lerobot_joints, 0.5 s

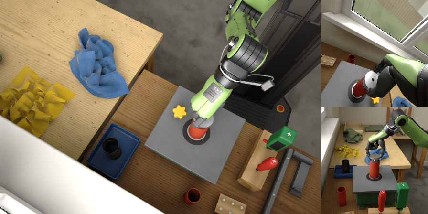R joints 9 15 119 -95 26, 495 -259 1051, 0 0 -100, 92 -40 0, 32, tips 15 14 124, 15 78 125, 6 45 63, -10 43 56. Torso joints 872. Base. Camera 798 -294 1775, -36 -11 -93, -39 92 4
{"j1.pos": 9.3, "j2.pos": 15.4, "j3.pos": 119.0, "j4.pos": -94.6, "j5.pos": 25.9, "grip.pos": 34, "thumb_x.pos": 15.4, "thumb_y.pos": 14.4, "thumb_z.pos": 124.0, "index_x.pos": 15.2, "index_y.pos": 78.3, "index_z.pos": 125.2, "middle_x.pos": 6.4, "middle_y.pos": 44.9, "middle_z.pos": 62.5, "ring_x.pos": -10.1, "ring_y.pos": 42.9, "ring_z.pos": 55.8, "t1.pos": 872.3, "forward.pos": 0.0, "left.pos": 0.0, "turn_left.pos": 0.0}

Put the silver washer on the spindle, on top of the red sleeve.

{"j1.pos": 8.0, "j2.pos": 15.3, "j3.pos": 117.5, "j4.pos": -91.7, "j5.pos": 25.7, "grip.pos": 17, "thumb_x.pos": 16.7, "thumb_y.pos": 28.4, "thumb_z.pos": 122.0, "index_x.pos": 16.5, "index_y.pos": 64.5, "index_z.pos": 123.2, "middle_x.pos": 6.4, "middle_y.pos": 44.9, "middle_z.pos": 62.5, "ring_x.pos": -10.1, "ring_y.pos": 43.0, "ring_z.pos": 55.7, "t1.pos": 872.3, "forward.pos": -0.1, "left.pos": 0.0, "turn_left.pos": 0.0}
